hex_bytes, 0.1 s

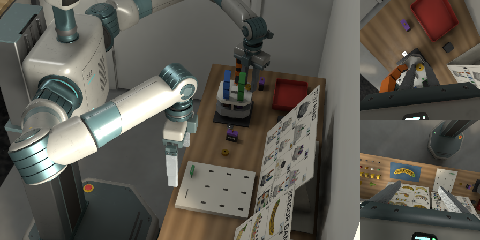R -13 1021 936, 0 100 0, 22 0 98, 128. L 247 1309 1582, 0 100 0, 75 0 -66, 32. Base. Camera 1435, -1 68 73, 100 1 0

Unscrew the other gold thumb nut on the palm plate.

8008008008008008000007FC7FE7F98037FCAAEC0D800800800
